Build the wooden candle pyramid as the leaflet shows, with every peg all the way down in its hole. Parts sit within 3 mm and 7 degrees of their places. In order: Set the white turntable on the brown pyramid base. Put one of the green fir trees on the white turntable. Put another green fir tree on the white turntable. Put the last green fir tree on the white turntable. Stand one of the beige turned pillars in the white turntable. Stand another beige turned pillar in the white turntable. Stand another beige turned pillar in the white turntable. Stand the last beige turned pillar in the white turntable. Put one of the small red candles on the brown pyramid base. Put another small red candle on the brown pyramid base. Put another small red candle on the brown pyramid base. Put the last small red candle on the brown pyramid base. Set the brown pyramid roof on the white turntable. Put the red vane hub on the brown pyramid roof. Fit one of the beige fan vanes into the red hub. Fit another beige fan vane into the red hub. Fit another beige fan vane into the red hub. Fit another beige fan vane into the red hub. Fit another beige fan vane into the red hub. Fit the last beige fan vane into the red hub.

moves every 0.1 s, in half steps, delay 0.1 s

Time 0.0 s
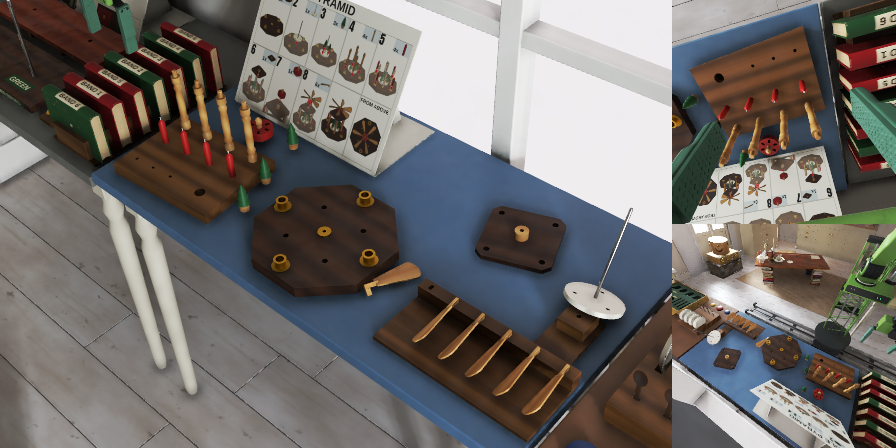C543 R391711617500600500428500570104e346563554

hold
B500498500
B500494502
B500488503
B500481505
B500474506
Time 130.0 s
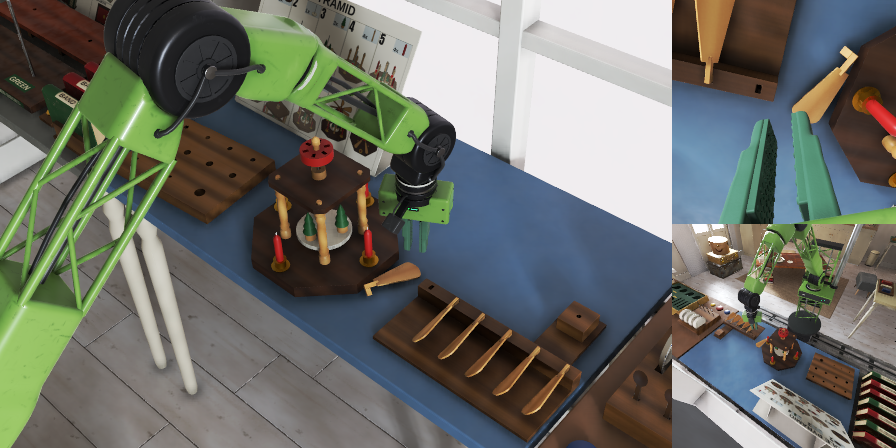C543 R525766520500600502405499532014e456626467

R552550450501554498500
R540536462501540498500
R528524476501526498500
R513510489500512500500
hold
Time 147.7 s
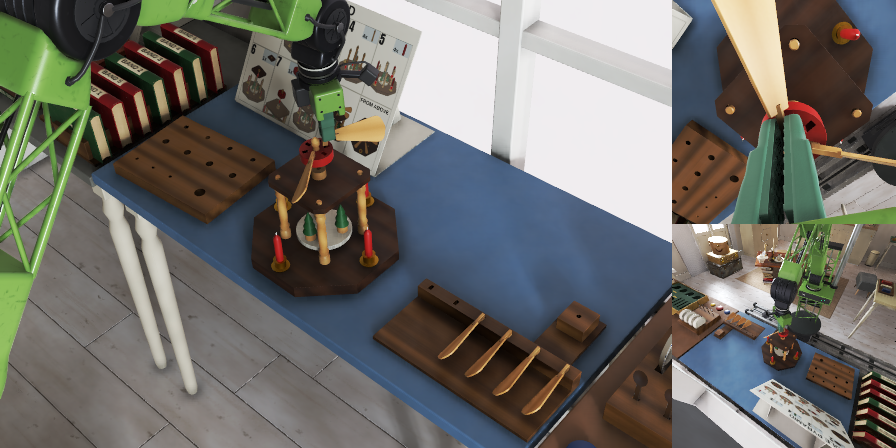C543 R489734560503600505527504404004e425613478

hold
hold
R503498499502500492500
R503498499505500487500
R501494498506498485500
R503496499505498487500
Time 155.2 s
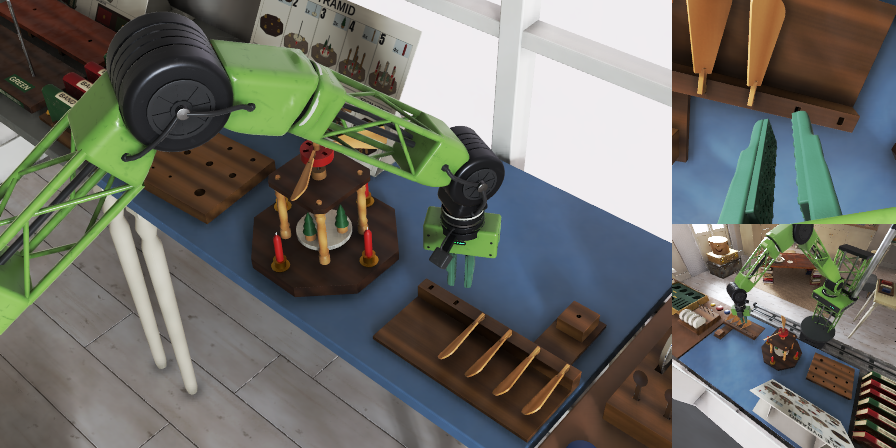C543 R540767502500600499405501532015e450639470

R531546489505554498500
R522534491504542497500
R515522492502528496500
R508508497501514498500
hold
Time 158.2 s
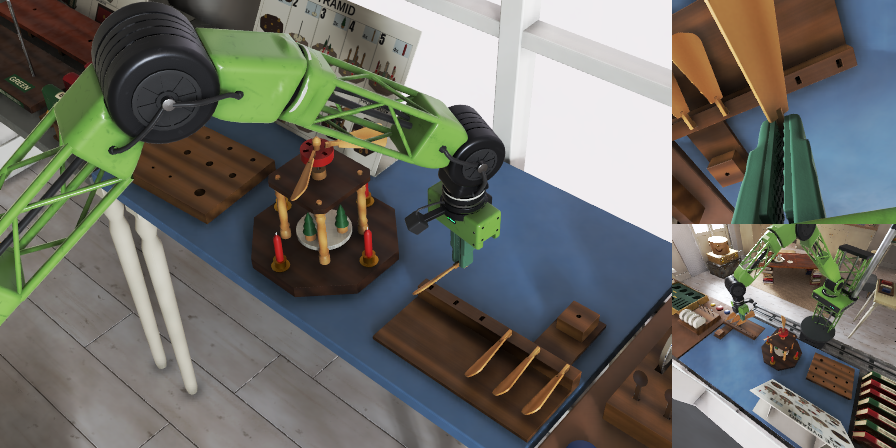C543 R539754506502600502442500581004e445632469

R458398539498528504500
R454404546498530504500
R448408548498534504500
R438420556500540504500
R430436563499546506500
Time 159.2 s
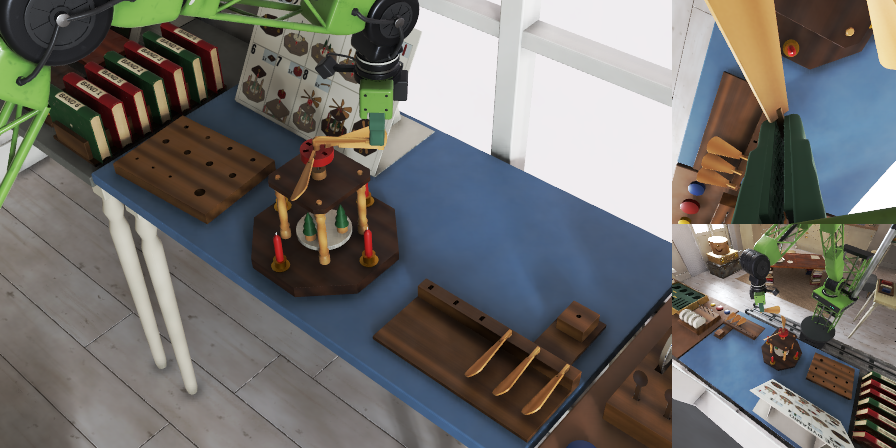C543 R506718536496600500513500599004e417612480

R417526579504556506500
R420534578504554505500
R426536570503550504500
R442540556503540504500
R459540540503528504500
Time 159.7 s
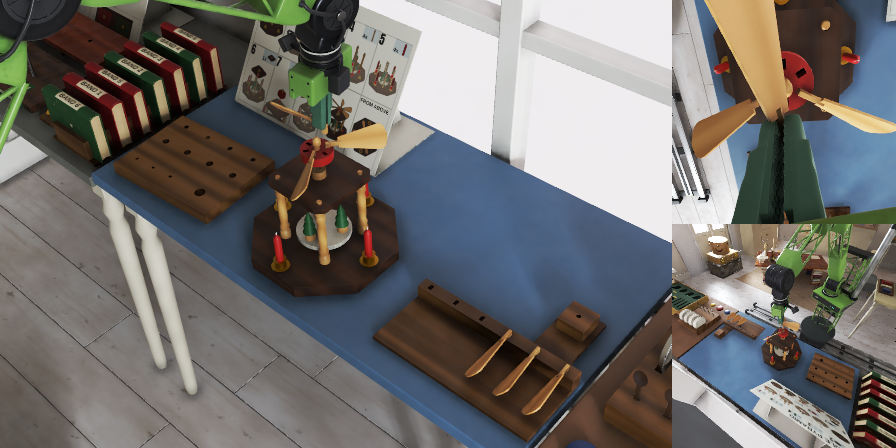C543 R484725557494600505560500580004e407611490

R478536520502514501500
R491532509500506500500
R497518501
R500506500
hold
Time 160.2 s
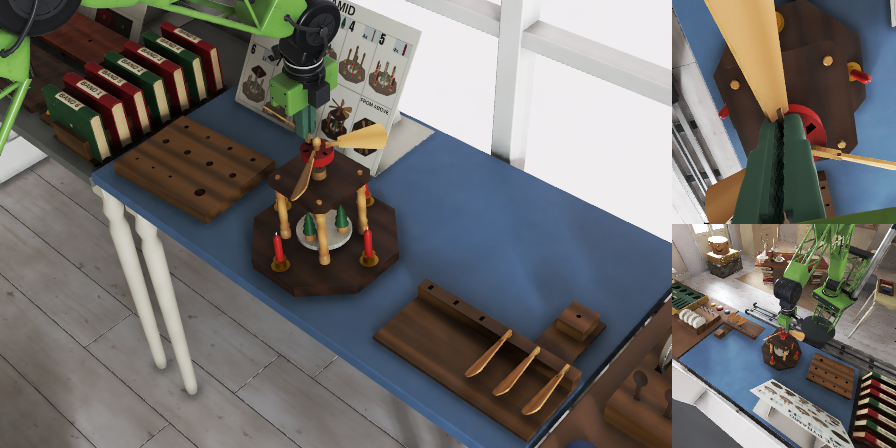C543 R479734563493600507570500571004e407612494

hold
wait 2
R500504500501500498500
R499510502502500496500
R499514502
R500516500
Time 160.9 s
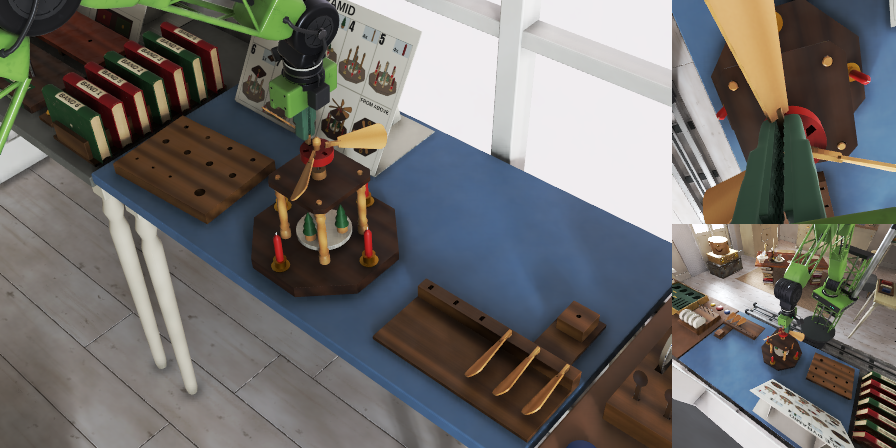C543 R479735563494600507570499571004e407612494

R502516501
R500516500
hold
hold
R500502500
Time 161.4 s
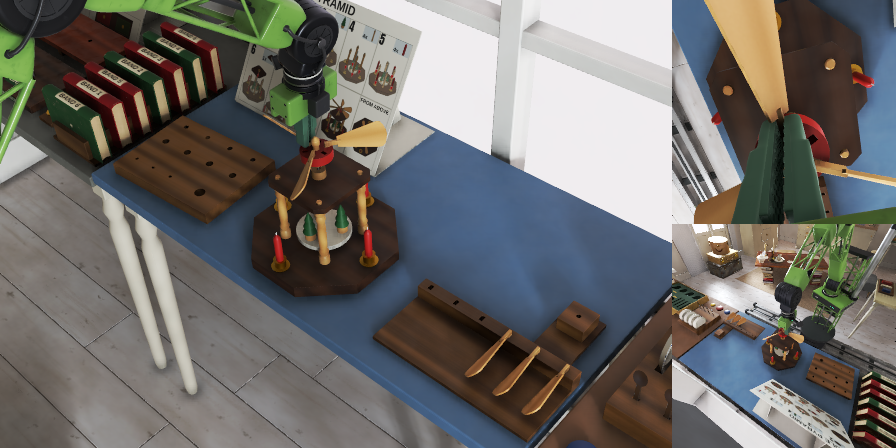C543 R479738563495600507570498571004e408613495

hold
R500502500500500500510
R500502500500500500506
hold
hold
hold
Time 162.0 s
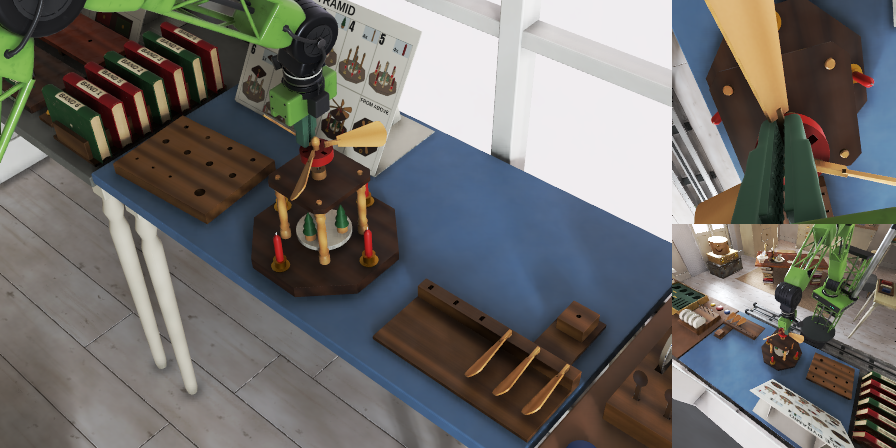C543 R479738563495600507570498571009e408613495

hold
hold
hold
R501478498
R505456494500498500503
R524448474498486499500
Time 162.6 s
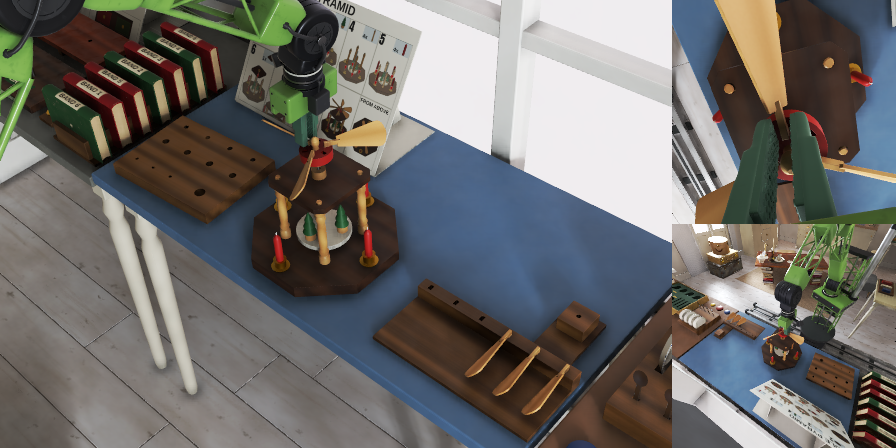C543 R479735563495600507570498571012e407613494

R551460454498474499500
R572478434498462499500
R583490421497452496500
R588502417497448496500
R590502416497448496500
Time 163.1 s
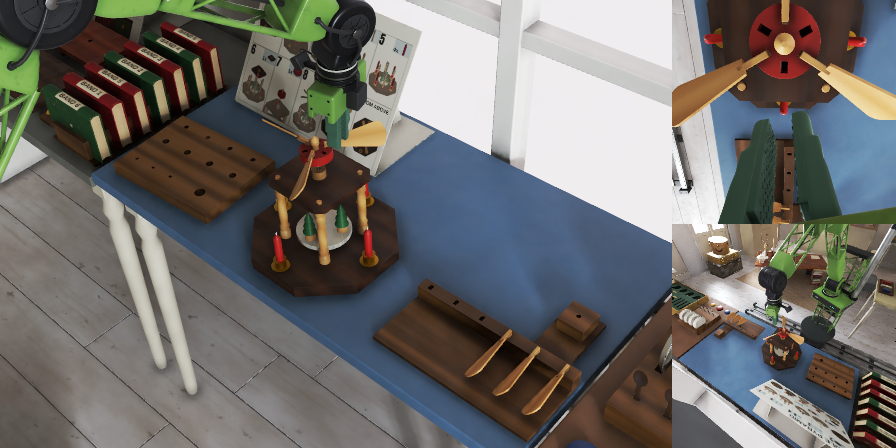C543 R495728547495600504544499590015e412612486

R590504416497448496500
R589508418498448495500
R589520418498450495500
R587530419500452496500
R584544424500452496500
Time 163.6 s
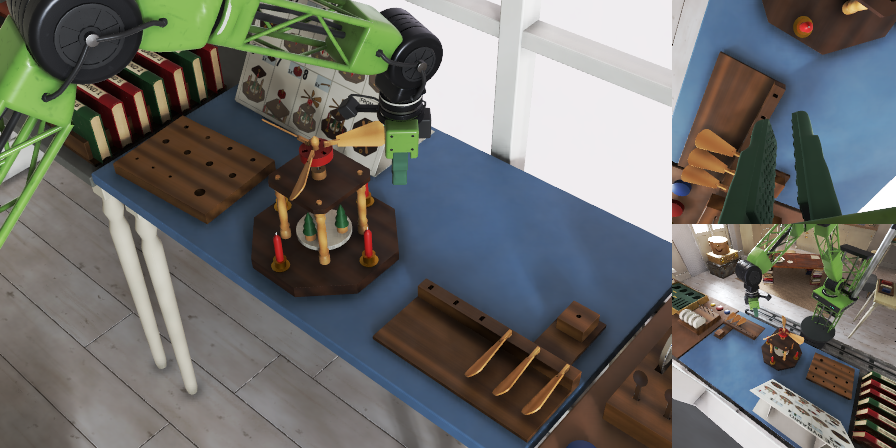C543 R519731524497600501497499600015e426618477

R580554427500454496500
R576566431500456496500
R572574434500460496500
R567580440500462496500
R562586444500464496500
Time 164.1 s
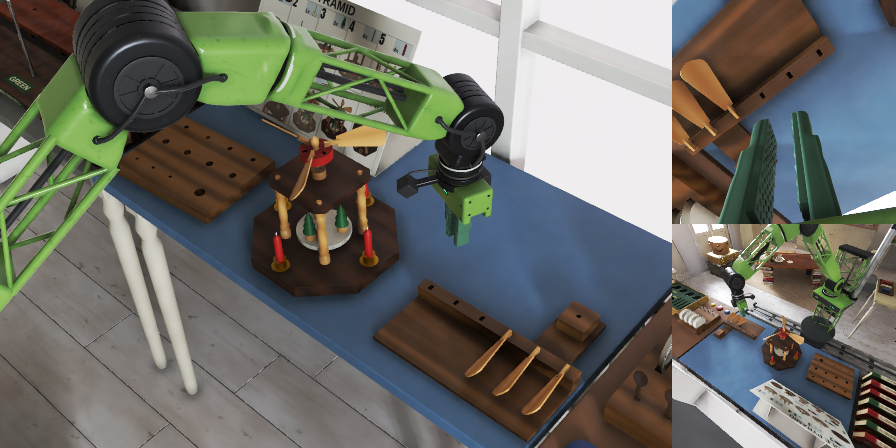C543 R540748505500600501457499590015e442629469

R559592447502466496500
R552594450502470496500
R544588458501474498500
R537576467501480498500
R528556476501486498500
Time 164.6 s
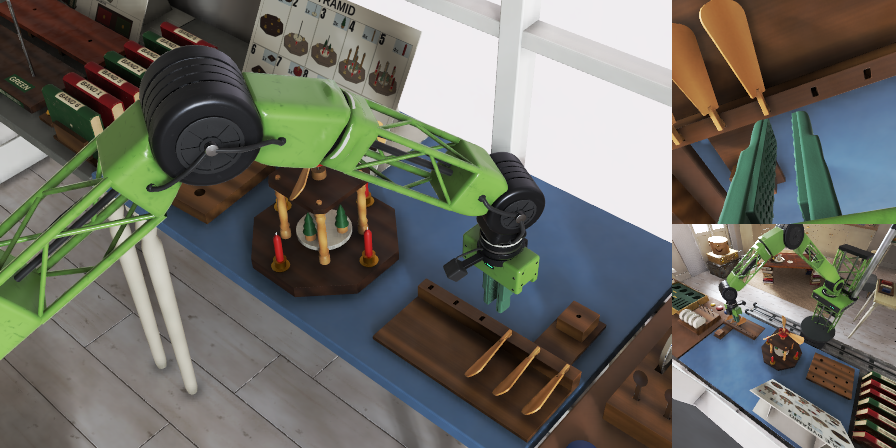C543 R554772492501600502434499575015e458645463

R516534486499490497500
R505514494
R502504496
R501502498
hold
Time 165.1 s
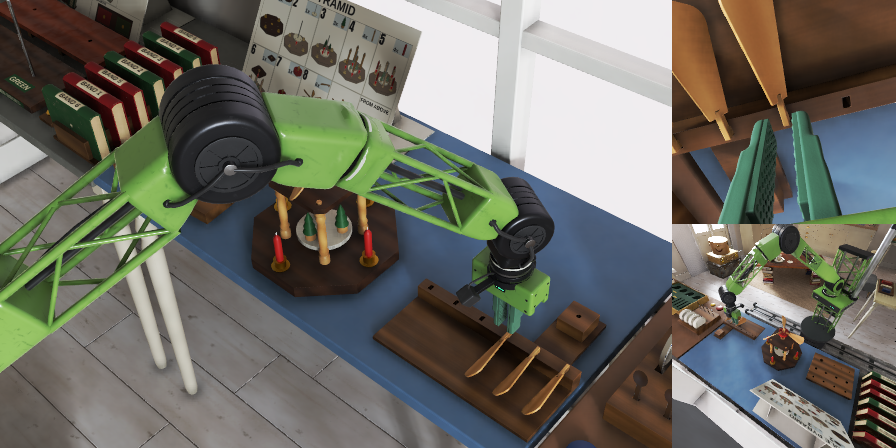C543 R557778489502600502429500571015e462651462

hold
hold
R502514501500498500500
R504528502
R503532504503498499500
R501524503
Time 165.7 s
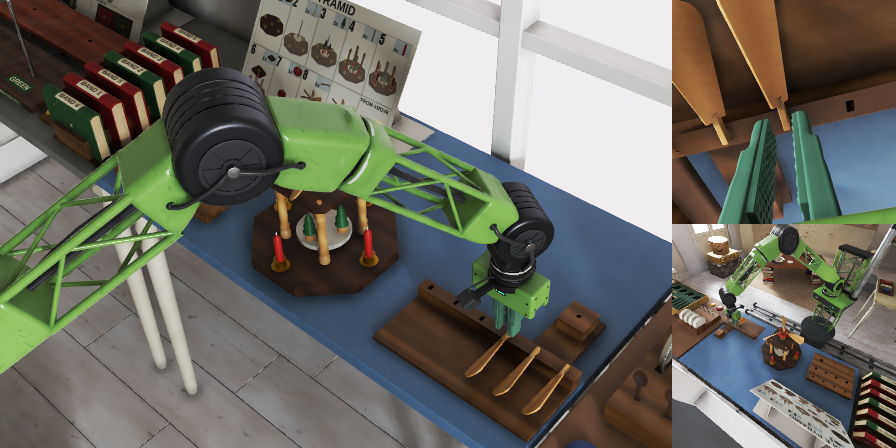C543 R557781490502600502429500570015e464653462

R500514500
R502512501
hold
R500502500
R500500500500500500485
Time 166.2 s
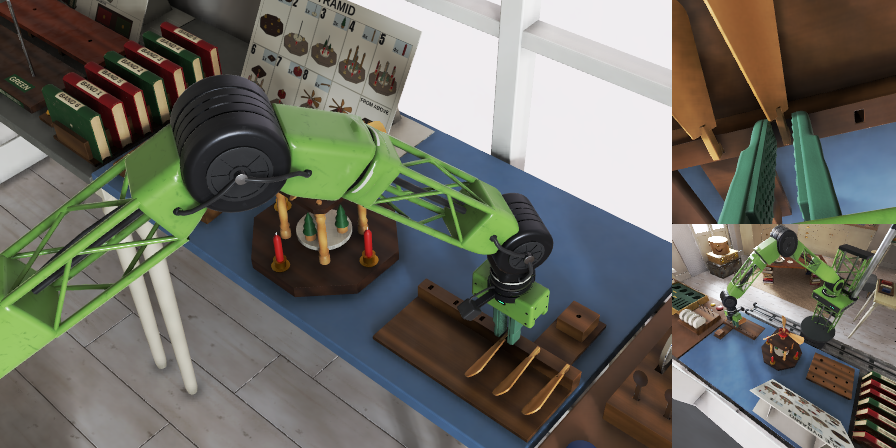C543 R557785490503600503428500570015e465655462

R500500500
hold
hold
hold
hold
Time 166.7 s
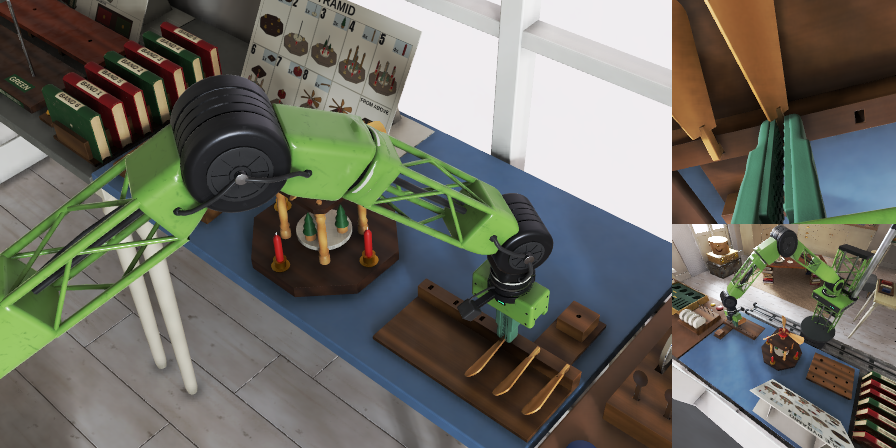C543 R557785490503600503428500570004e465655462

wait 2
R498478499
R494450499
R483422507500502500500
R472410519499504502500
R461402532497506501500
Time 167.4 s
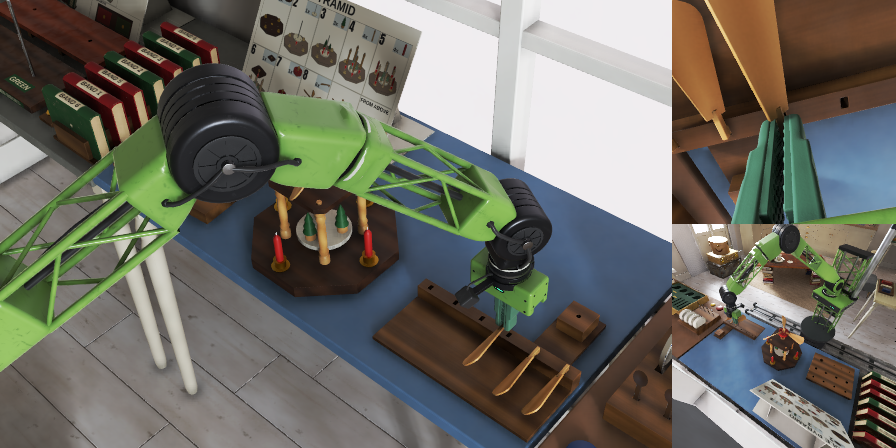C543 R556776490503600504429500570004e461649462

R456396538497508501500
R453396539499510502500
R454396537498510504500
R452398541498508504500
R448404545499510502500
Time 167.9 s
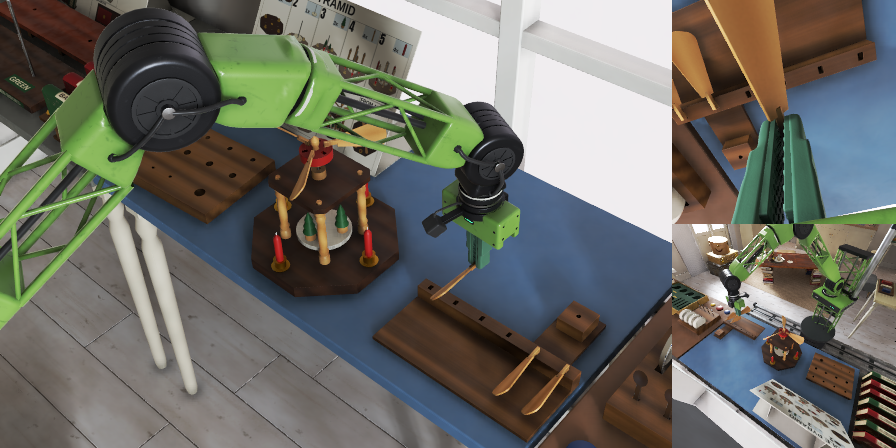C543 R544749500502600502434500575004e446632465

R439412549499512502500
R433420556499512502500
R425436563498514504500
R418450568498516504500
R412472574498516504500
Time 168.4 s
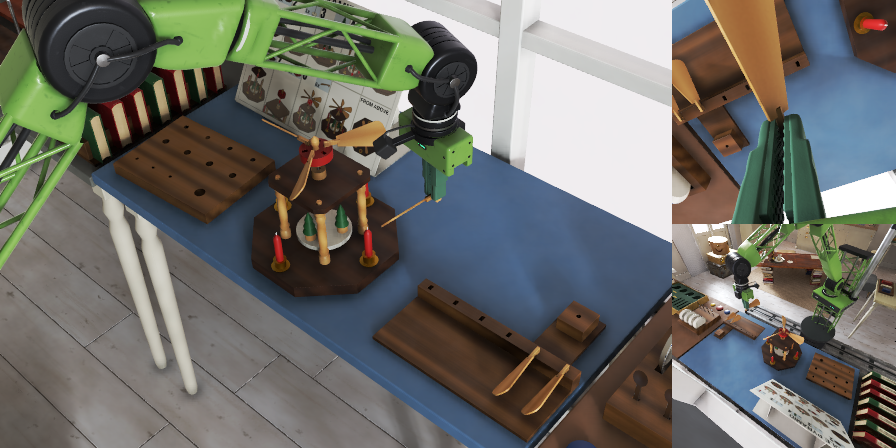C543 R527726514501600500443500582004e429618470

R409488577500516504500
R409502577500518504500
R407506576498518504500
R407510576498516504500
R409514577500516504500
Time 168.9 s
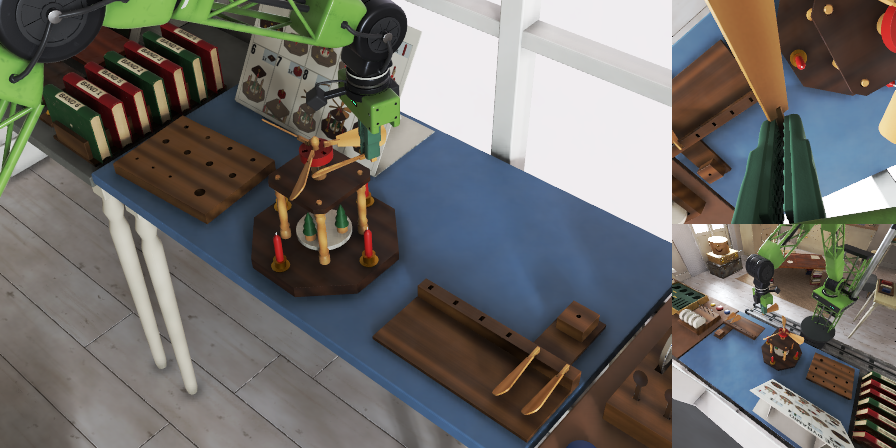C543 R503723534498600499457500590004e415611480

R412518574500518504500
R416520572499516502500
R430526558499512502500
R449528543501510503500
R472534524
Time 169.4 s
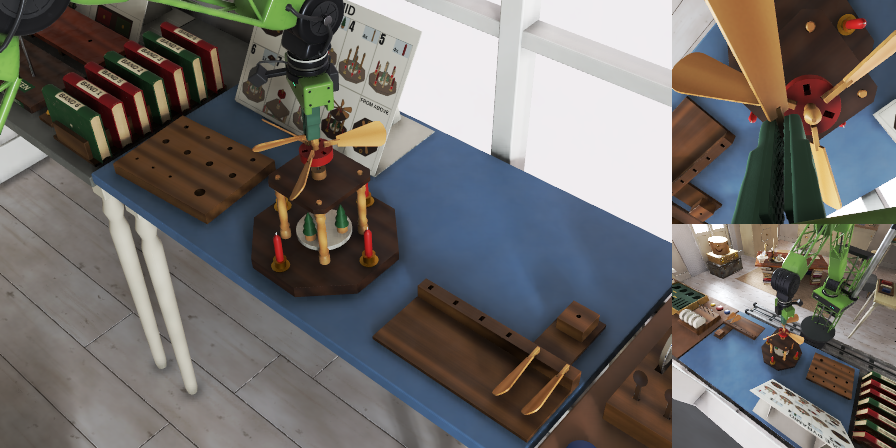C543 R481728554496600498470501596004e405609490

R488530510
R497518501
hold
hold
hold
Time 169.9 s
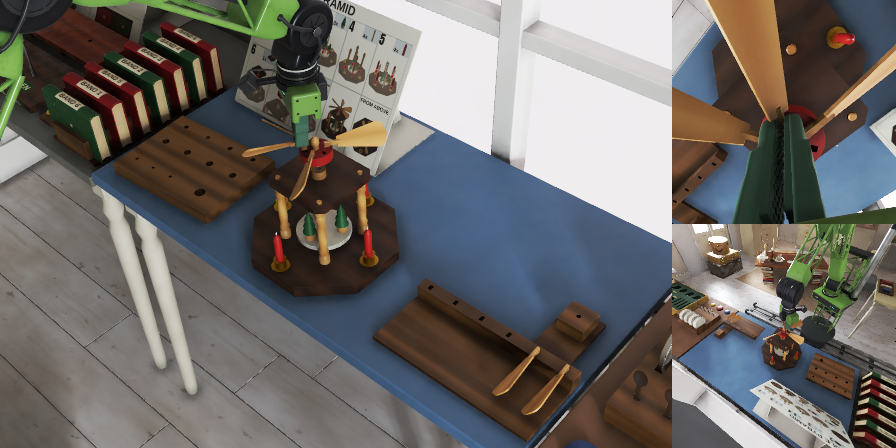C543 R477734557495600499473500596004e405611493

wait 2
R500504500500502496500
R500508500501504494500
R499512502501502494500
R502516501
R502518501
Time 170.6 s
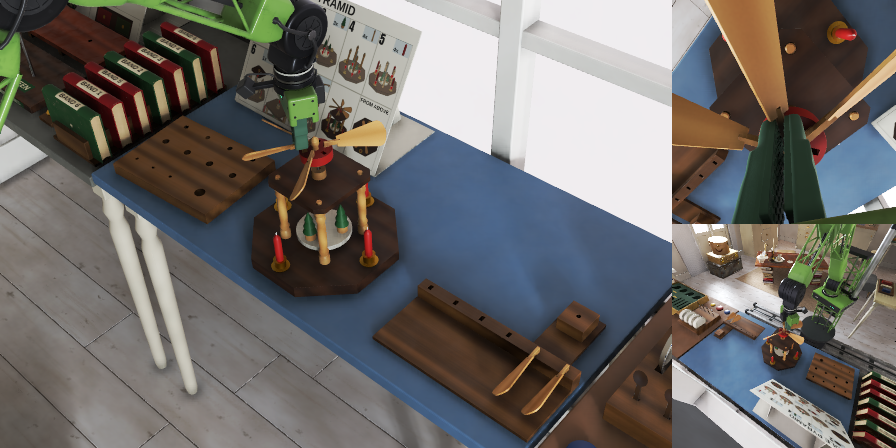C543 R477736557499600499474500597004e404610493

R501518498
hold
R500504500
hold
hold
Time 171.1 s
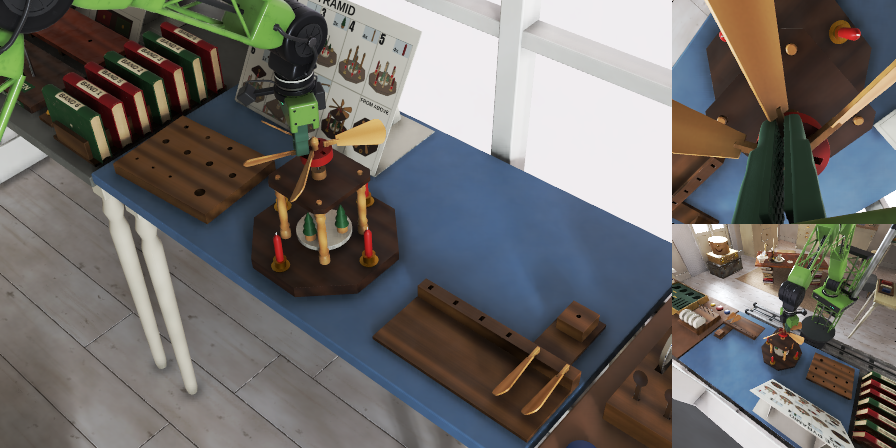C543 R477739557499600499474500597004e405611494

R500502500500498500510
R500502500500498500506
R500502500500500500500
hold
hold
hold
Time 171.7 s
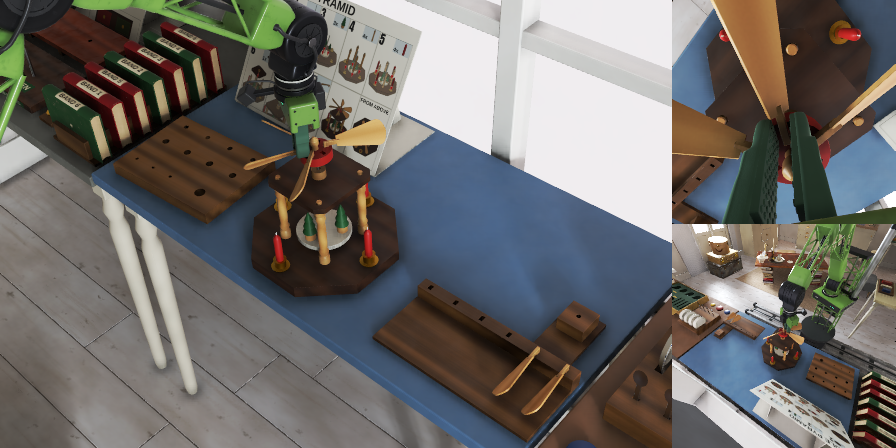C543 R477739557499600499474500596012e405611494

R502478501
R505454498500500500503
R524442479500496500500
R551448457500492500500
R575464437500488500500
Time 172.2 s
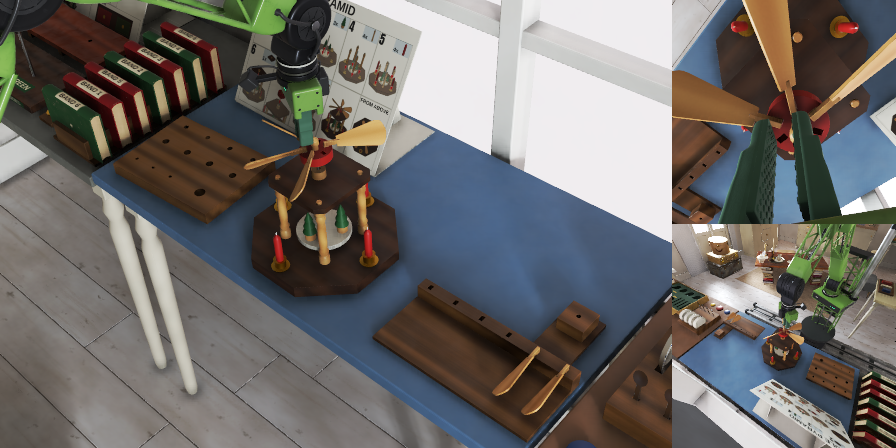C543 R481729554499600499472500596015e404609491

R588478426501486498500
R595486421501484498500
R593488420501484498500
R593490420501484498500
R595494421501484498500
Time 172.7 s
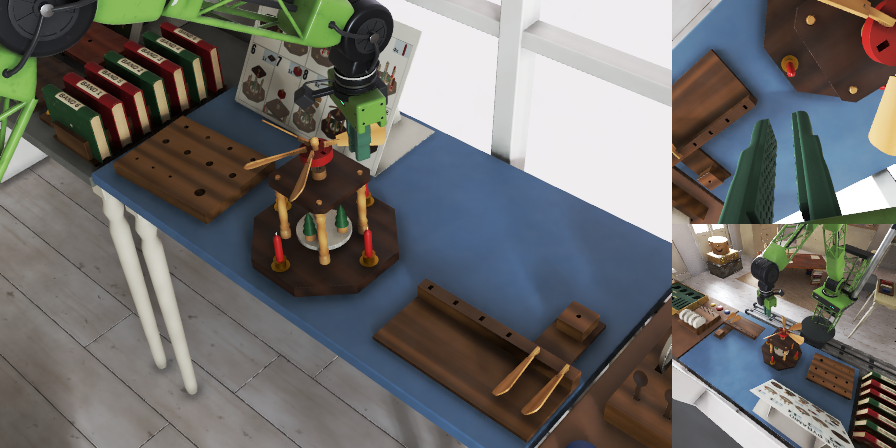C543 R504724533500600500459500591015e414610480

R595498421499484497500
R595504421499484497500
R592516421501486498500
R589534422501486498500
R584554428501486498500
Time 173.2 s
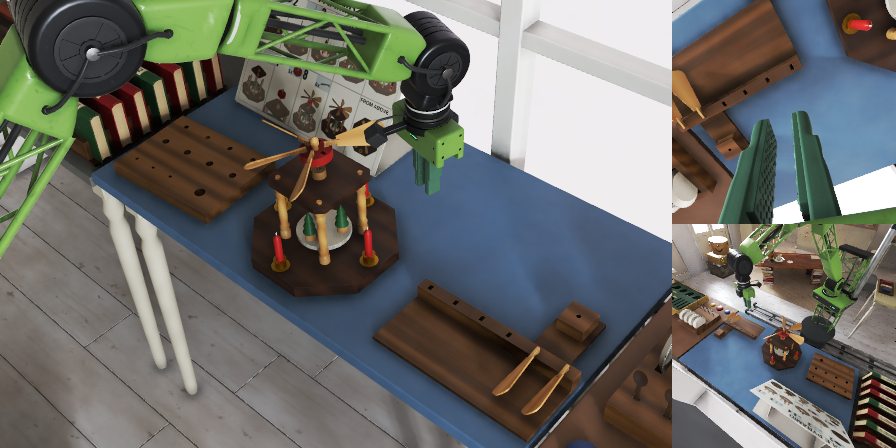C543 R529726512501600501446499584015e429617470

R577568434499486497500
R571580440499488497500
R567586444501490498500
R563592447501490498500
R560598450501490498500
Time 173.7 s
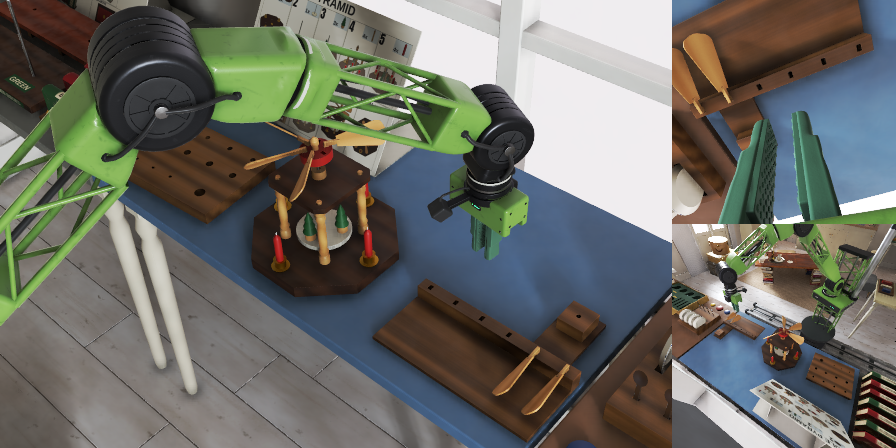C543 R549745495501600502437499577015e446632463

R556600452501490498500
R552600455501492498500
R545592460501492498500
R539578468501494498500
R528556476499496497500
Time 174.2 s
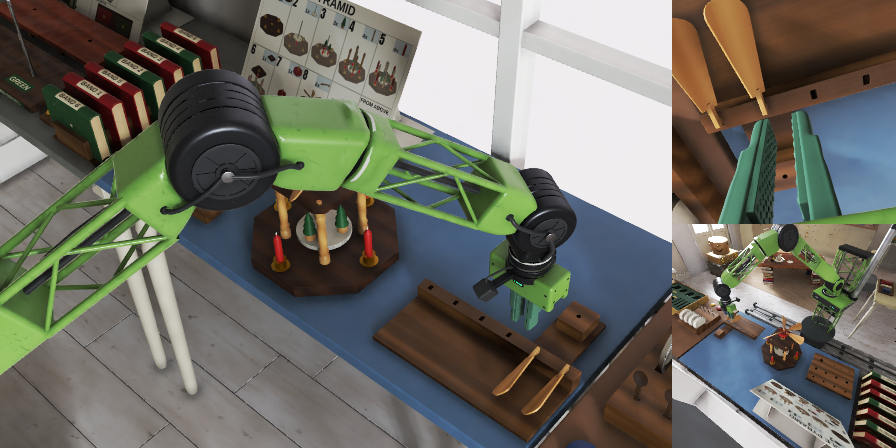C543 R563771483502600503430499572015e463650457

R517538484
R508516493500498500500
hold
hold
hold
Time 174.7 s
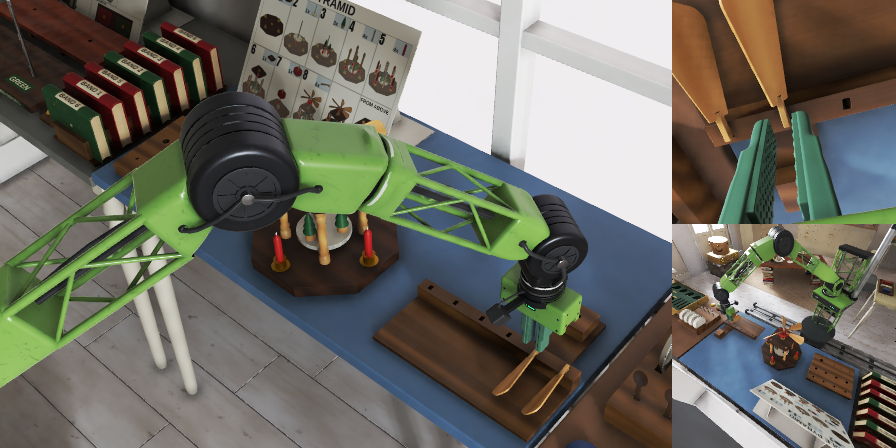C543 R566778480502600503429499570015e468657456

R504514502499498497500
R507528504
R505532503
R502524501
R500516500
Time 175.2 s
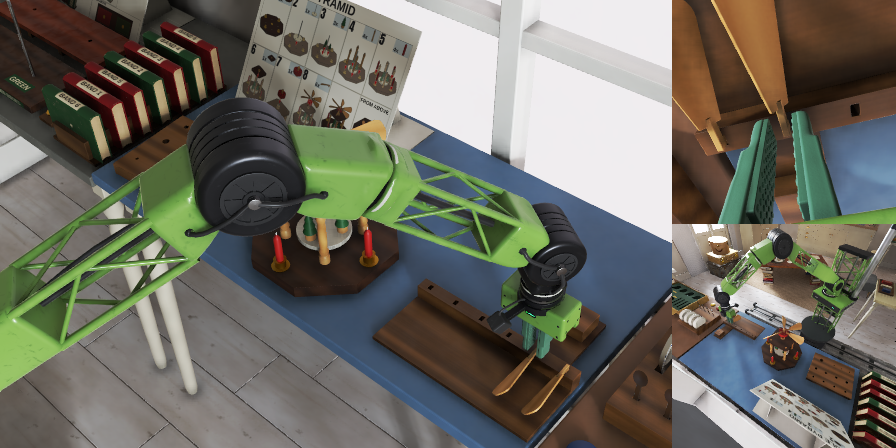C543 R567783480503600502428500570015e469659457

R500514500
hold
hold
R500500500500500500485
hold
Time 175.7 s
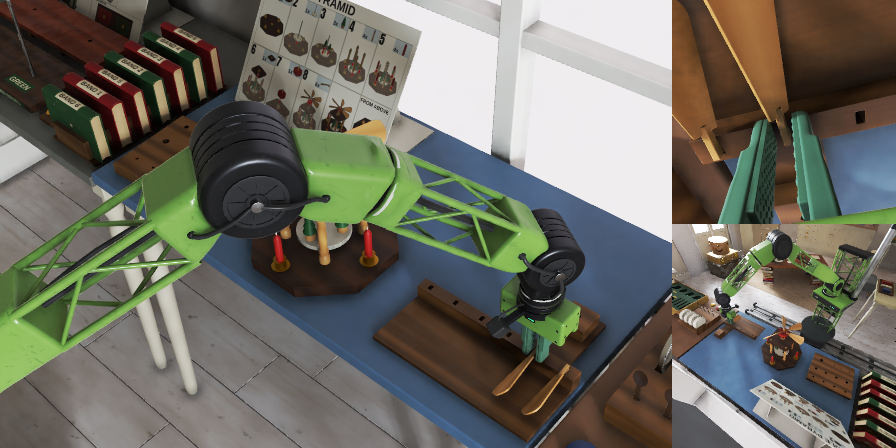C543 R567785480503600502428501570015e470661457

hold
hold
hold
hold
R498478499
R493454501500498500500
